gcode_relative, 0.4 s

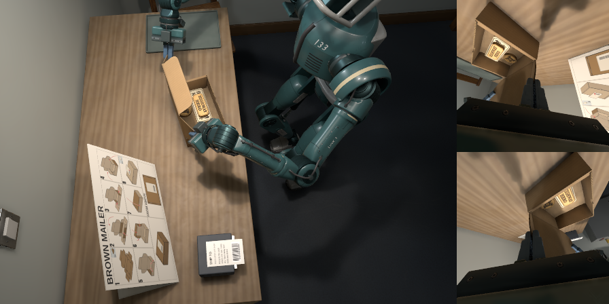R 579 -171 1025, 32 59 -74, -87 49 1, 2. L 577 140 1029, 33 -58 -74, 87 49 0, 2. Base. Camera 647 688 2083, -13 -39 -91, -94 33 0

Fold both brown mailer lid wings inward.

T1 G91 G1 X-14.3 Y12.4 Z1.0 A-0.6 B-0.2 C-20.0 S0.0
T2 G91 G1 X-15.2 Y-12.8 Z-0.2 A-0.3 B-0.3 C19.9 S0.5
